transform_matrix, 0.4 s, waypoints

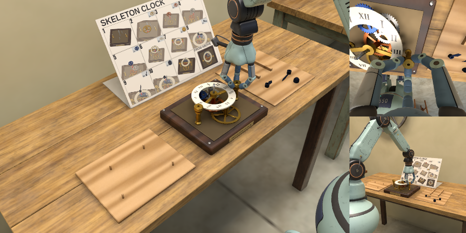R 401 -230 100, 0 0 -100, -61 -79 0, 18, tips 0 -17 146, 18 6 146, -13 8 145. Base. Camera 60 620 758, 42 -62 -66, -84 -54 -3
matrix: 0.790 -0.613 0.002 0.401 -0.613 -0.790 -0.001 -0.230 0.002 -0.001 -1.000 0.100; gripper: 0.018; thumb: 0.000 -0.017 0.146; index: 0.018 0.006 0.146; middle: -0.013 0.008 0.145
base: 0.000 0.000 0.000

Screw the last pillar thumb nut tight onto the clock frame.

matrix: 0.773 -0.635 0.002 0.401 -0.635 -0.773 -0.001 -0.230 0.002 0.000 -1.000 0.100; gripper: 0.004; thumb: 0.001 0.000 0.138; index: -0.008 0.002 0.133; middle: 0.002 -0.006 0.135
